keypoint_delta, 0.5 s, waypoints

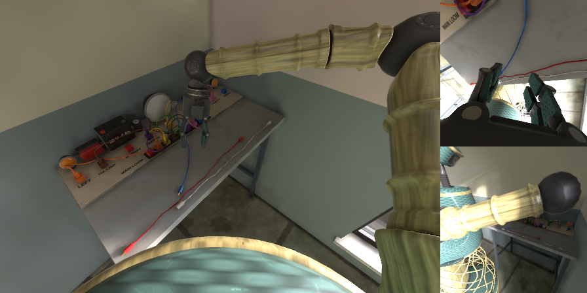R -89 441 433, -12 91 -39, 97 19 15, 54. Base. Camera 566, 0 73 68, 100 0 0

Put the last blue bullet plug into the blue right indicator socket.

R471558454490451442493431397
